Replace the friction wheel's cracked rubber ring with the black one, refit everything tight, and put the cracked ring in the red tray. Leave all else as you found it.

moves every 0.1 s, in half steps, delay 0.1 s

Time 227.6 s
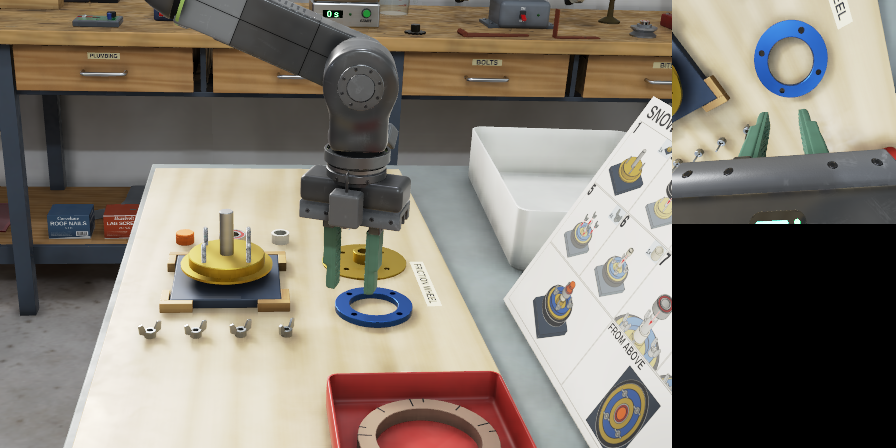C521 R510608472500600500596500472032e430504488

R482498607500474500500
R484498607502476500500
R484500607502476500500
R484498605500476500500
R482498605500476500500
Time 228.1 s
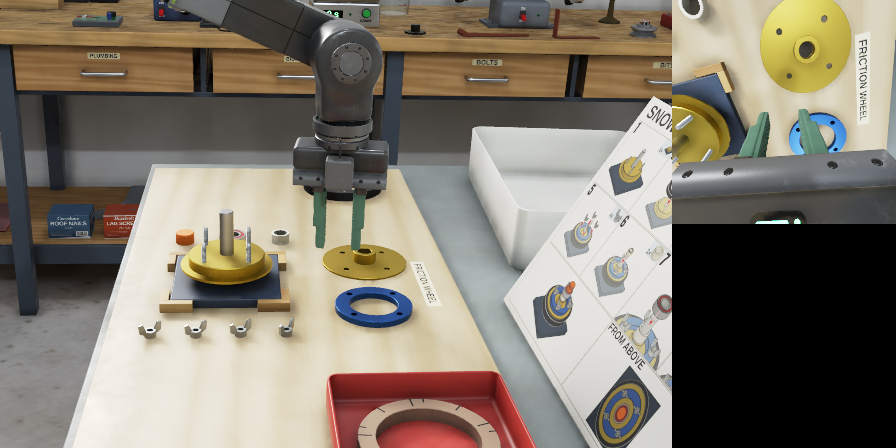C521 R505608505500600500600500497032e426502503

R482498605502476500500
R484498605502476500500
R484498605500476500500
R484498607500476500500
R482500605502476500500
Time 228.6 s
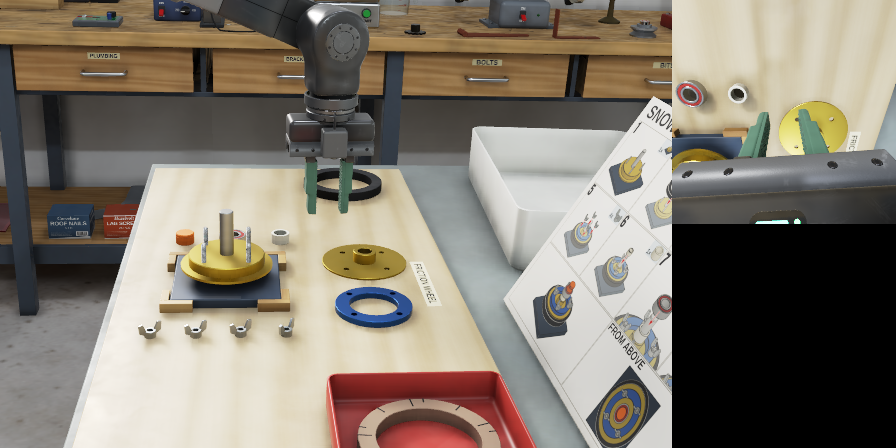C521 R501608534500600499598500520032e423503516

R484500605502476500500
R484498605500476498500
R484498605500476498500
R482498605502476500500
R483498603502476500500
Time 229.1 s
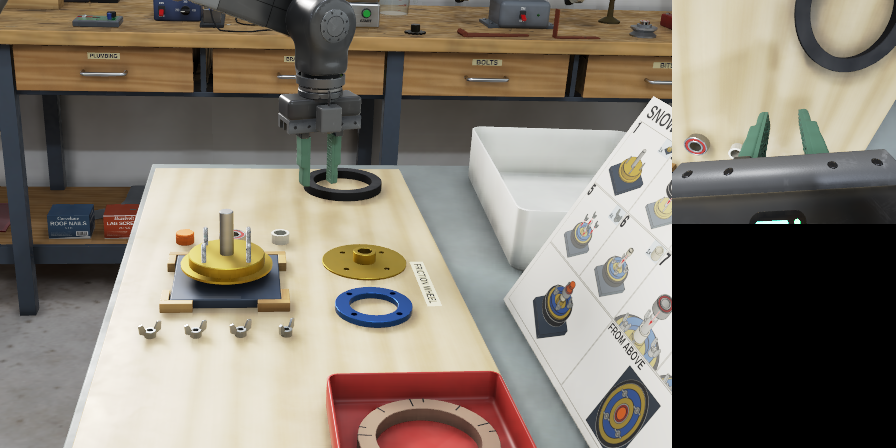C521 R498608560500600499592500540032e420507530

R484502599502476500500
R488514577500482500500
R491524551500488500500
R495518523
hold
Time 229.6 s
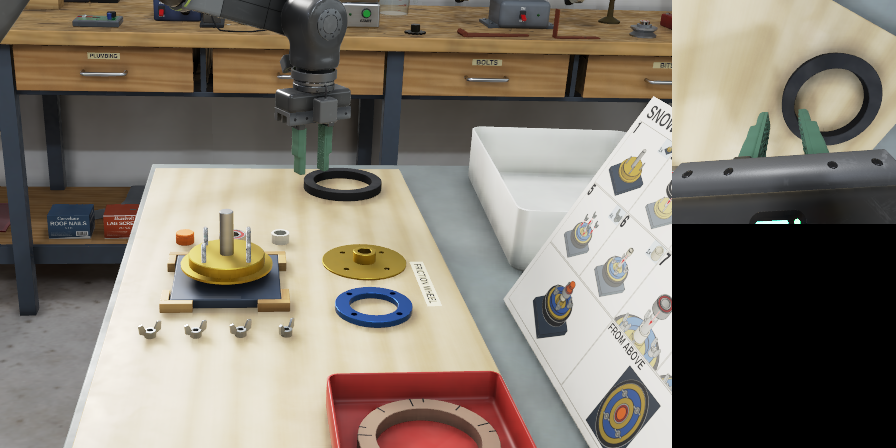C521 R494612584500600499582501557032e420515543

hold
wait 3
R499498496
hold
R499498496
hold
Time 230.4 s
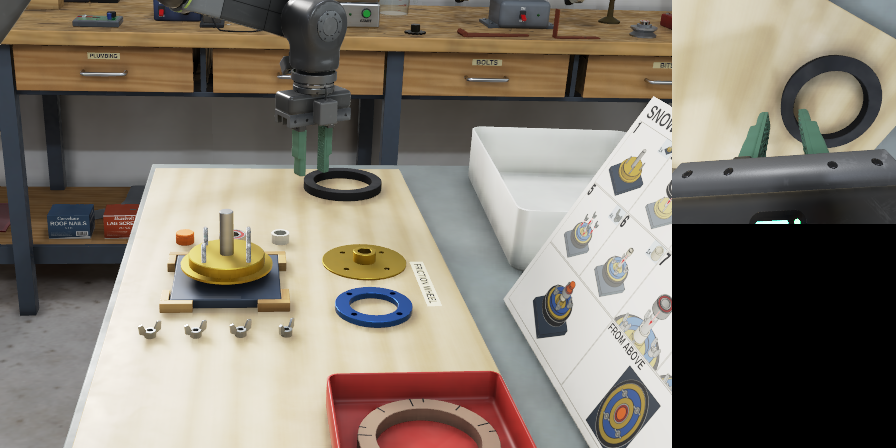C521 R494612584500600500582500557032e420516543

hold
hold
R502510498
R506522499
R504526499
R500520498
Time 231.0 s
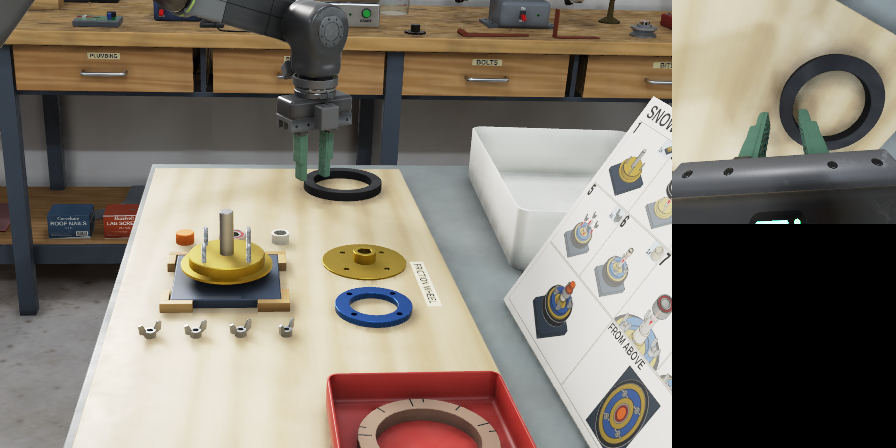C521 R495615584500600500582500557032e421517544

R498514498
R498506498
hold
R498498498
R498498498500500500468
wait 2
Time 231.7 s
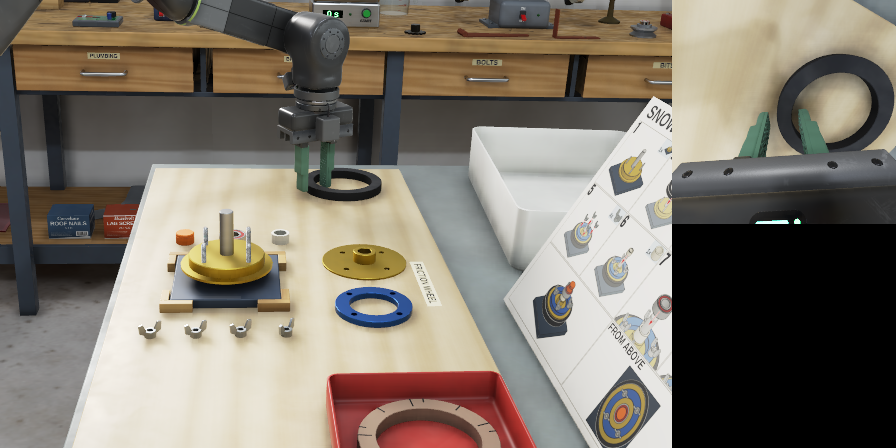C521 R496618584500600500582500557032e422519544

hold
hold
hold
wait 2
R498482500
R498466500
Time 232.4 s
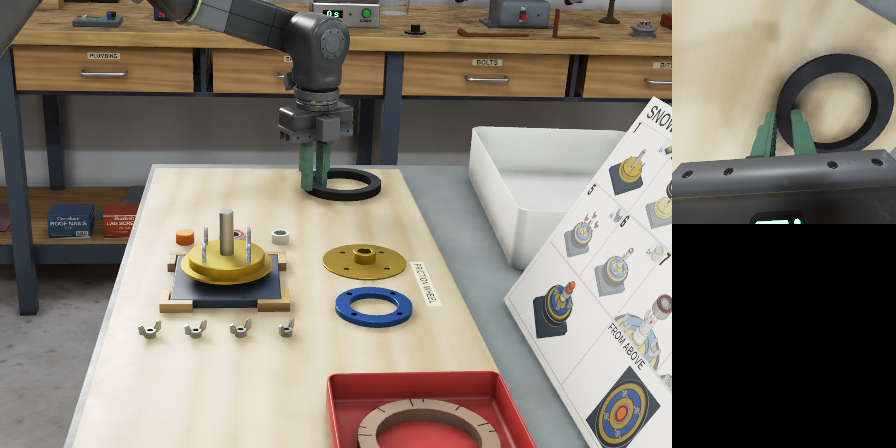C521 R495618584500600499582501557016e422519544

R498444498
R499426496
R496404491502502498500
R490398480502504498500
R478414450500508500500
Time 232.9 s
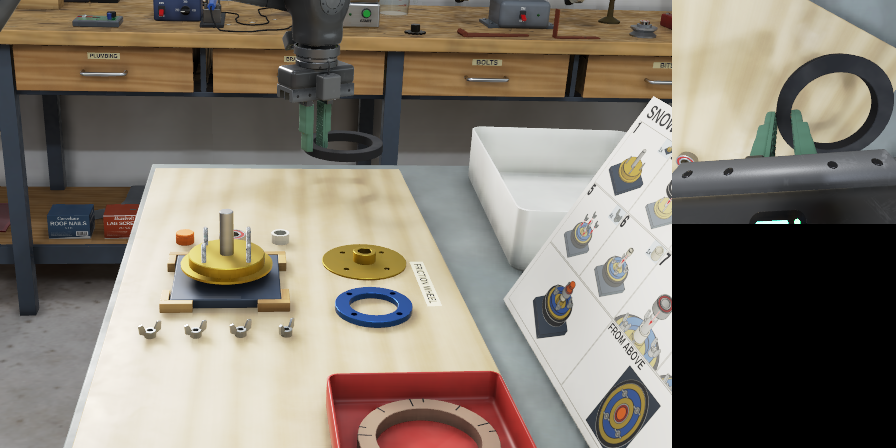C521 R495602584500600500583500556016e418512541

R467440422500512502500
R460466406500514500500
R456486399500516500500
R454498397500516500500
R456498395500516500500
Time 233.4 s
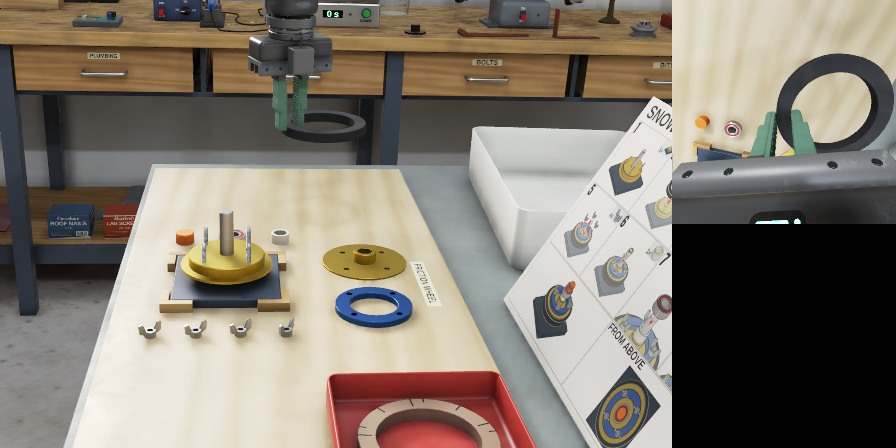C521 R487588563500600501588500547016e408496527

R456498397498518500500
R454498397498518500500
R454498397500516500500
R454496395500516500500
R454496397498516500500
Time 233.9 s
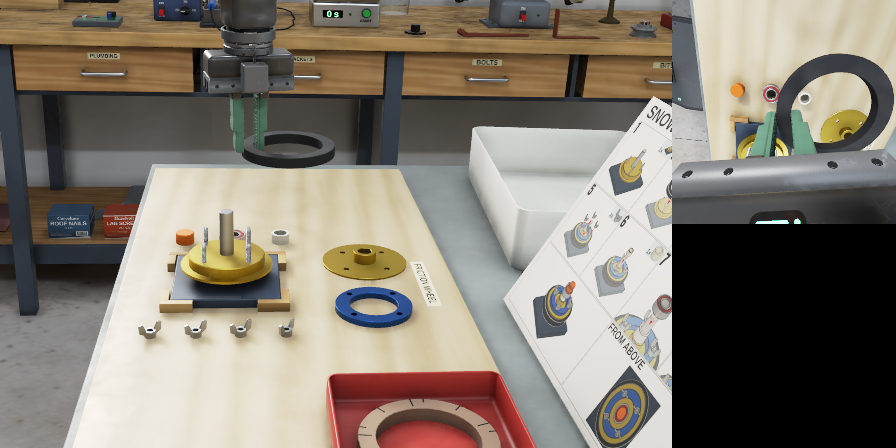C521 R474589532500600501595499530016e397485511

R456498397498516500500
R454498397500516500500
R456500399500516500500
R458512406498516500500
R466530419498514500500
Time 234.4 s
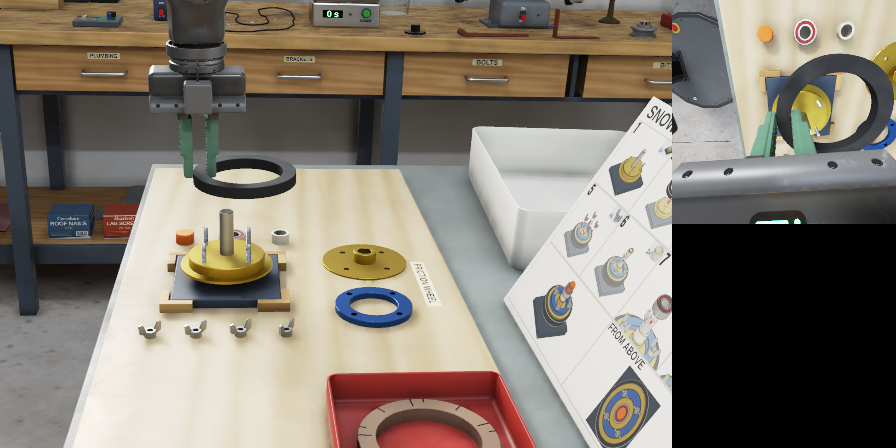C521 R463589507500600501599499517016e386479498

R480548451
R491556484
R498538500
R500512502500500500500
hold
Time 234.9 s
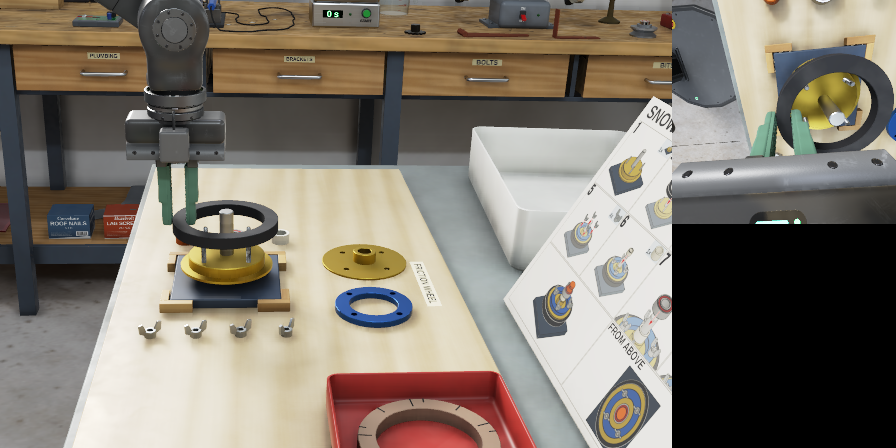C521 R458600496500600500599500511016e389480496

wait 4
R500500502
hold
hold
hold
R498518500
R498536500
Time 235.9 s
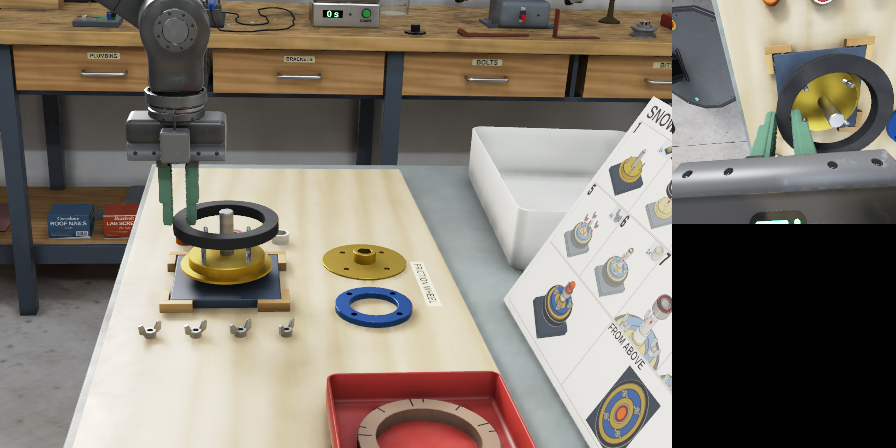C521 R458600496500600500599500511016e389480496

R500536500
R500522500
R498516500
R498512500
R498508500
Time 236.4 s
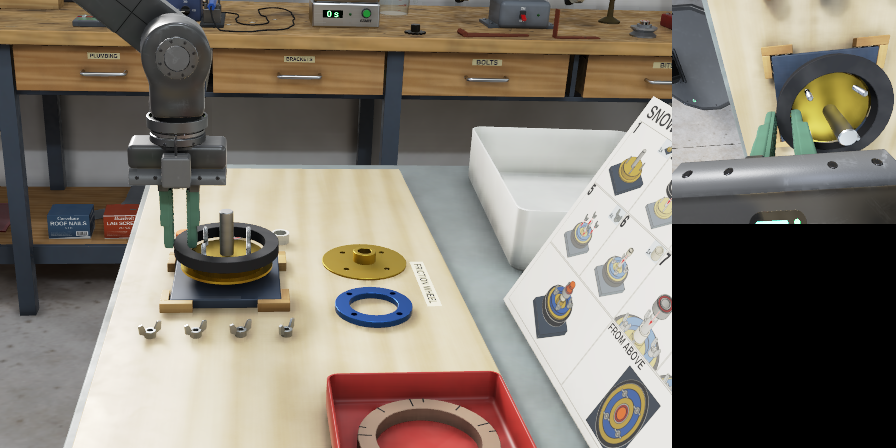C521 R458608496500600500599500511016e395482498

R498504500
hold
hold
hold
R500500500500500500510
R500500500500500500505
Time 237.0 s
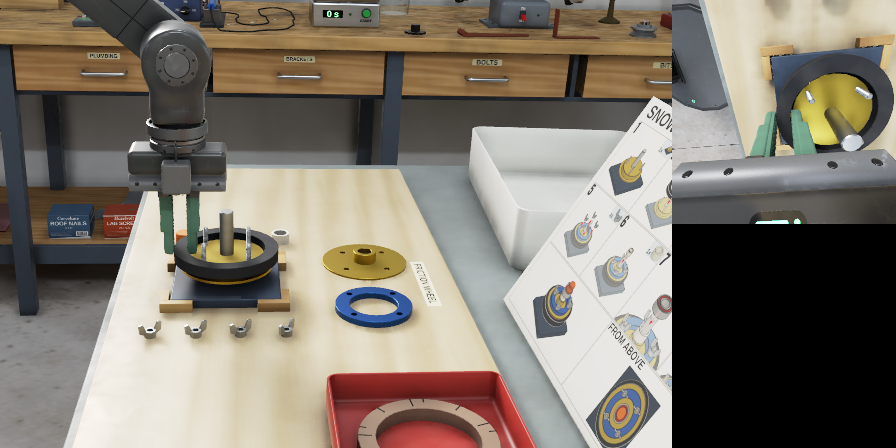C521 R458609496500600500599500511016e396482498

hold
R498498500
hold
hold
hold
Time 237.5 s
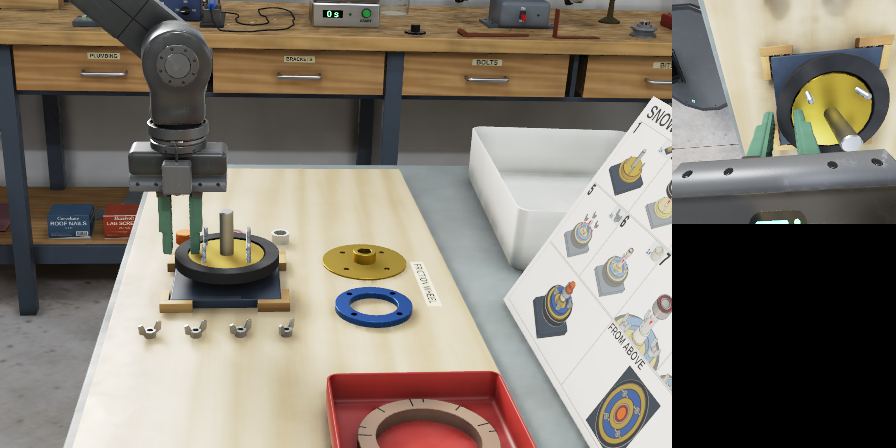C521 R458610496500600500599500511021e396483498

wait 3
R498488500
R498478500
R498476500
R498474500
R498454500
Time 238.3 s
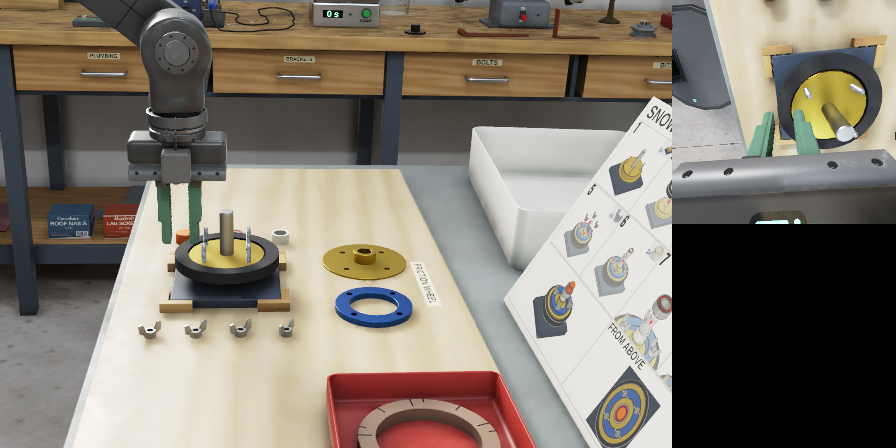C521 R458605496500600500599500511021e393481497

R504436501500500500525
R530438512
R562454525
R585476534
R596494538
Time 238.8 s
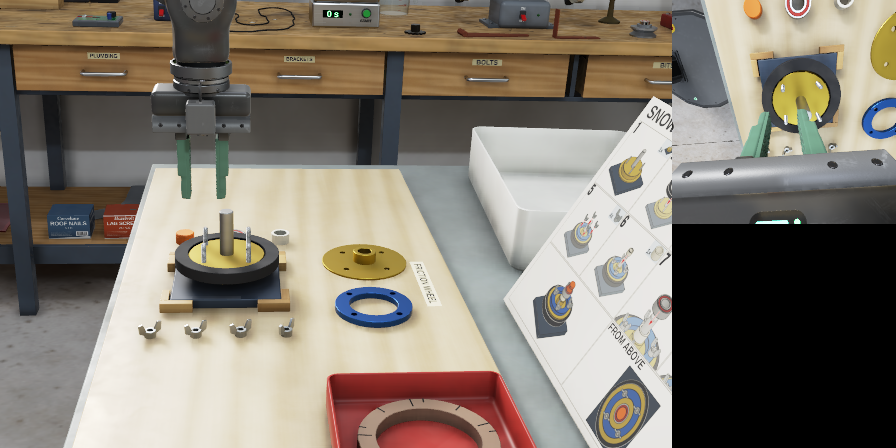C521 R468592500500600500599500511040e390480497

R600500539
R598500539
R596500538
R596500538
R596508538
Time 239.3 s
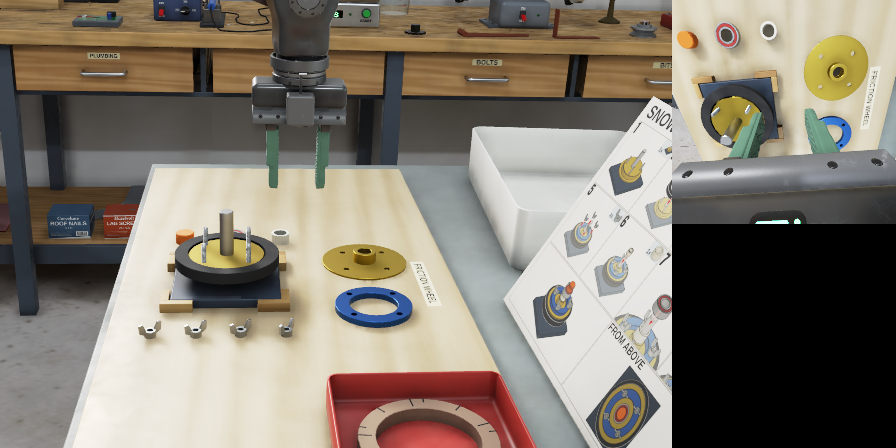C521 R495592511499600500599501511046e410491504

R591522535
R572552527
R549576518
R523578509
R506564501
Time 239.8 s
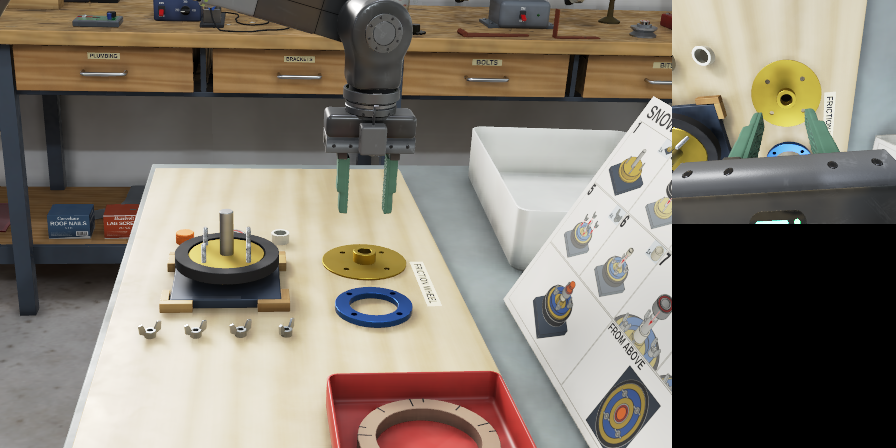C521 R514602518499600500599501511046e429507510

R498536500
hold
hold
hold
hold
R496514497
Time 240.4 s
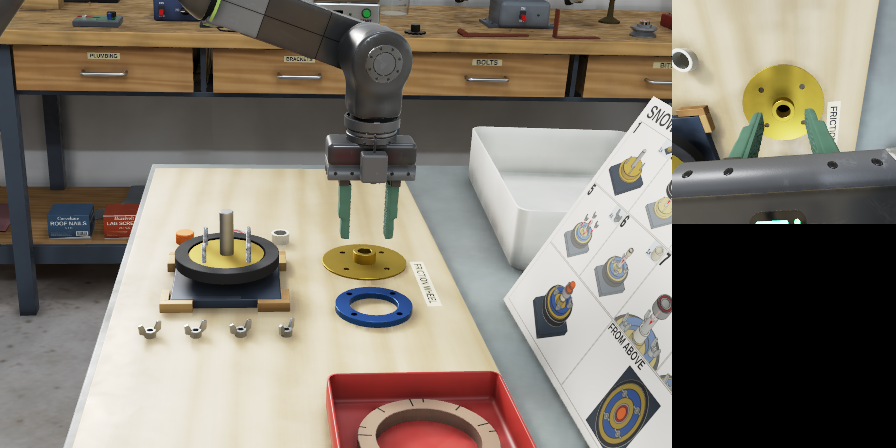C521 R515611519500600500599500511046e433511511

R496528497500502500500
R498534498
R498528500
R496520499
R498508500
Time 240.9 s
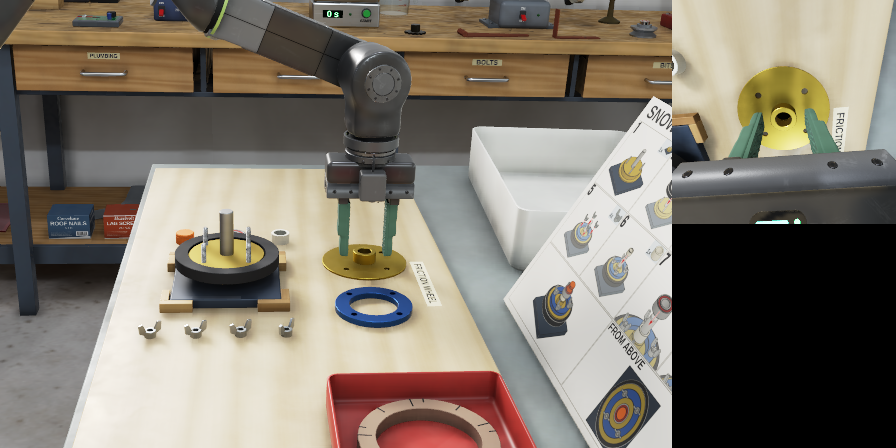C521 R515617518500600500600500510046e435513512

hold
hold
R498498500500500500460
R498498500500500500460
R498498498500500500460
R498498498500500498460
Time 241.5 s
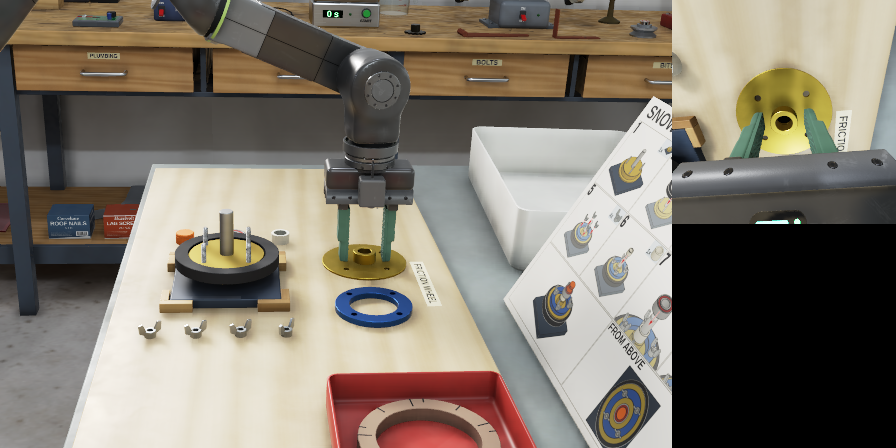C521 R515619518500600500600500510034e435514512

R498498500500500498490
R498498500500500500490
R498500500500500500490
hold
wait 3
R498488500
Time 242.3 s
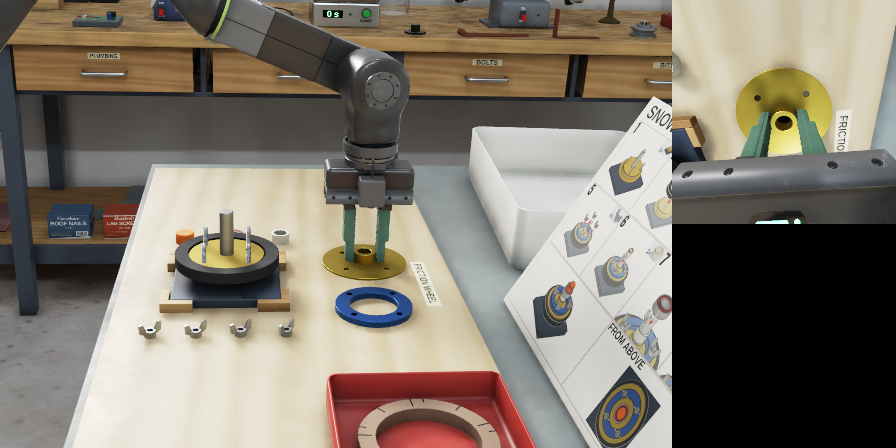C521 R515619518500600500600500510030e435514512

R498478500
R498472500
R498470498
R500454498
R498436498
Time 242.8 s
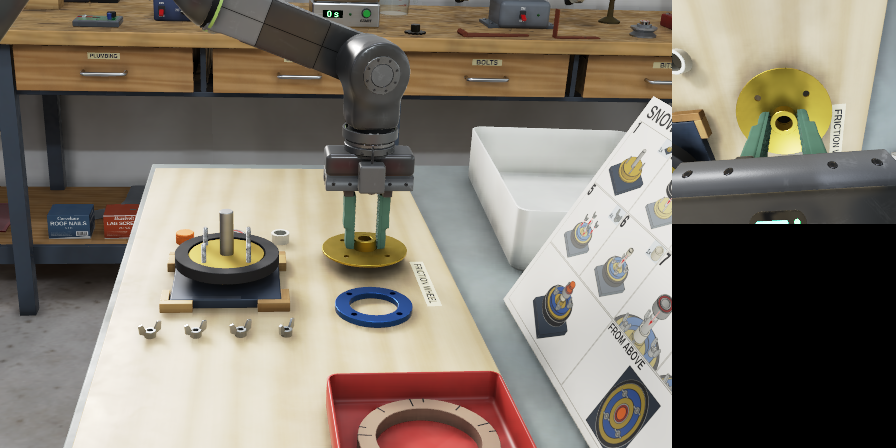C521 R515615518500600500600500510030e433511511

R493418496
R481412492
R461420482
R439438471
R422462461
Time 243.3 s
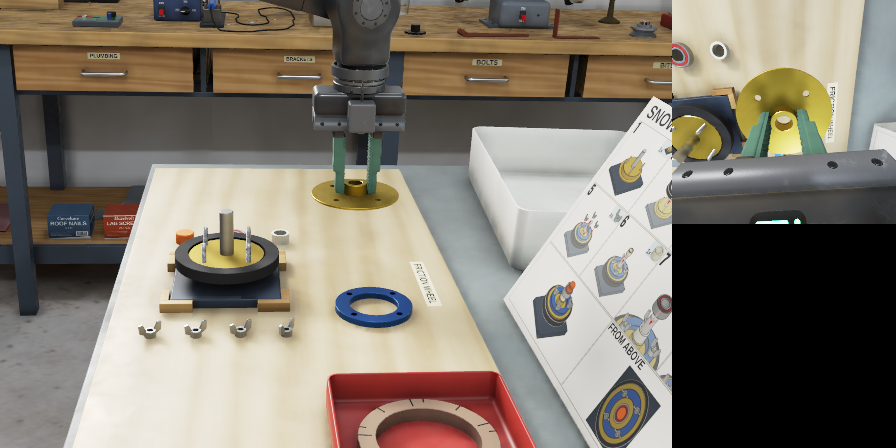C521 R509594516501600500600499510030e424502508

R413484457
R411494457
R411496457
R411496457
R414498460
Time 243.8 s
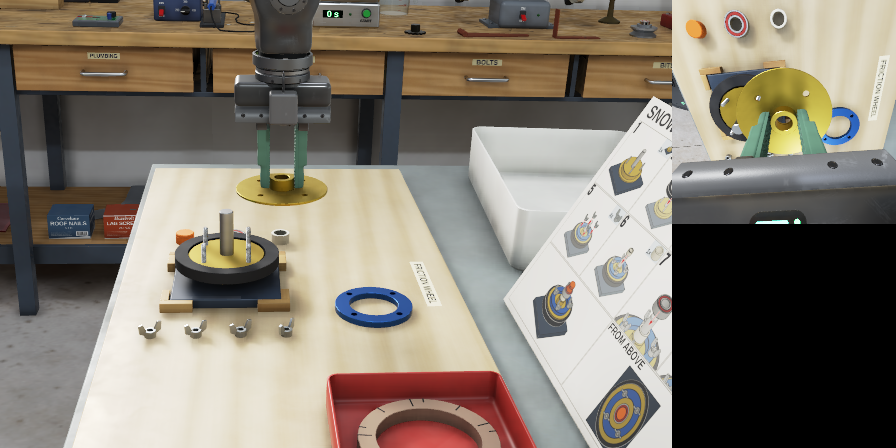C521 R486590504501600500600499510030e406488501

R429504467
R448512475
R474508486
R491500496
hold
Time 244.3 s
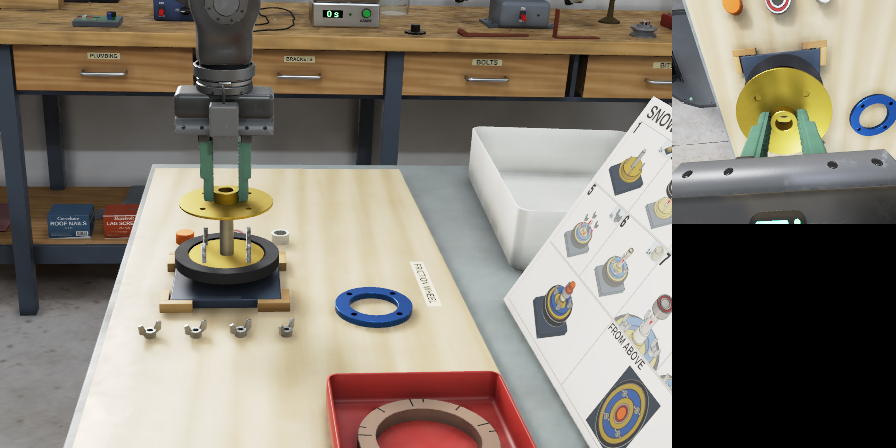C521 R472592498500600500600500510030e395482497

hold
R500504500
R500510500500498500500
R498510500
R498508500
R498508500
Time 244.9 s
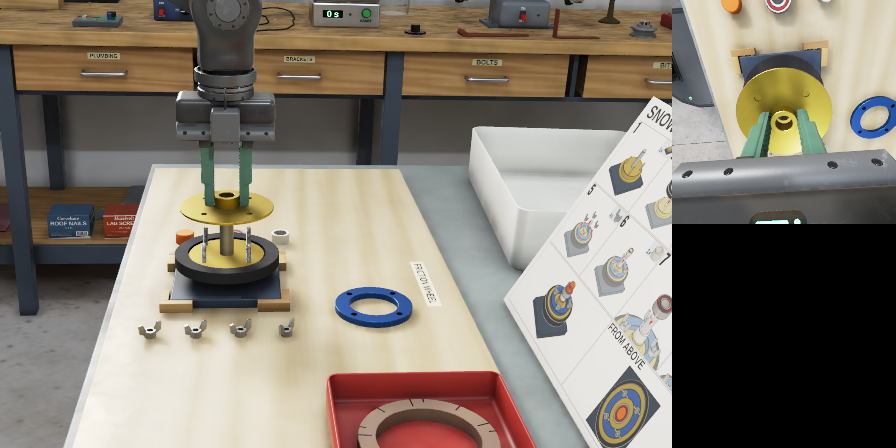C521 R472594498500600500599500511030e396483497

R498510500
R498516500
R498520500
R498520500
R498518500
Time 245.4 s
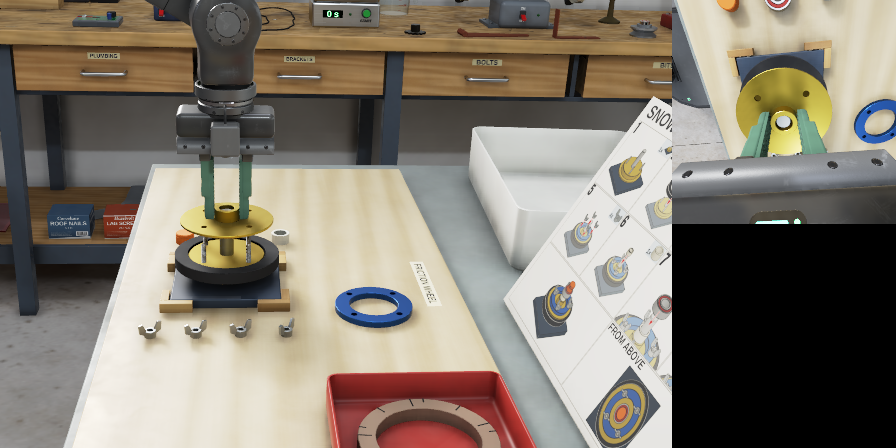C521 R472599498500600500599500511030e399484498

R498514500
R498510500
R498506500
R498508500
R498518500
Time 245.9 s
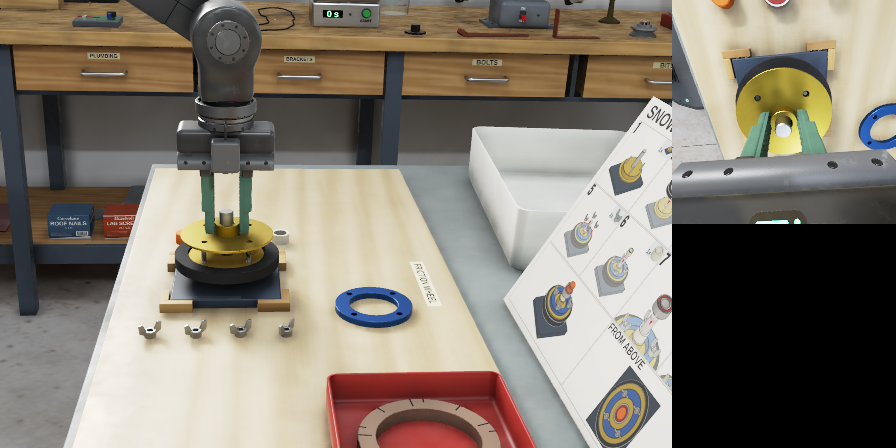C521 R472603498500600500599500511030e401485499

R498528500
R498522500
R498508500
hold
hold
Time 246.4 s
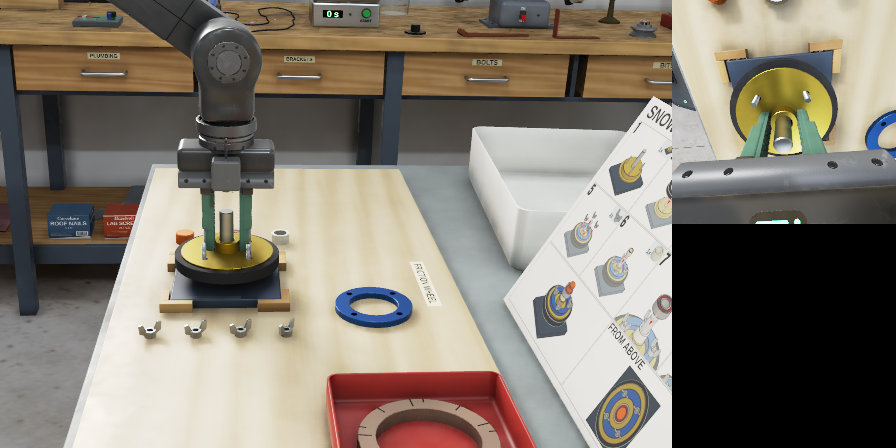C521 R472608498500600500599500511030e404487499

R498500500500500500516
hold
hold
hold
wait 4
R498488500
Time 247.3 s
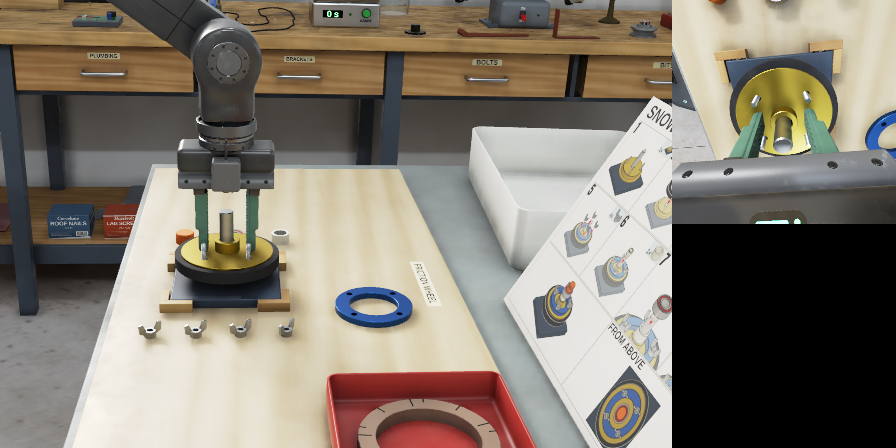C521 R472609498500600500599500511046e404487499

R498478500
R498474500
R498472500
R498456500
R504440499500500500540
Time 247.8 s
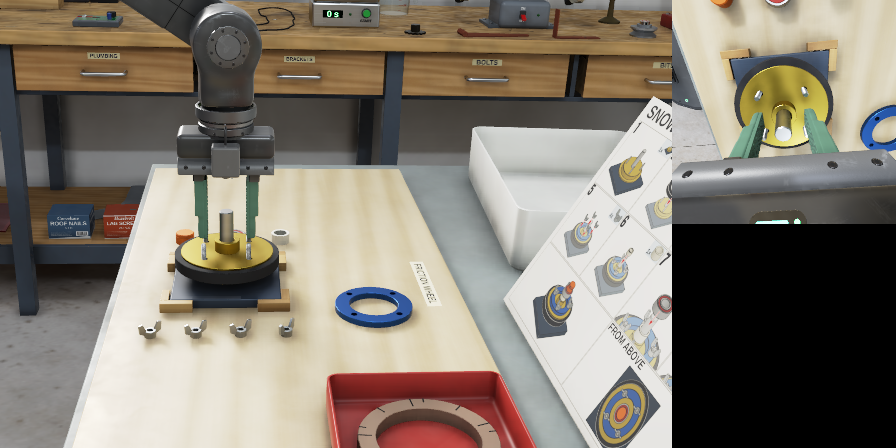C521 R472604498500600500599500511046e401485499

R533442488500500500540
R568458479500500500540
R592480472500500500540
R598494469500500500540
R600500470500500500524
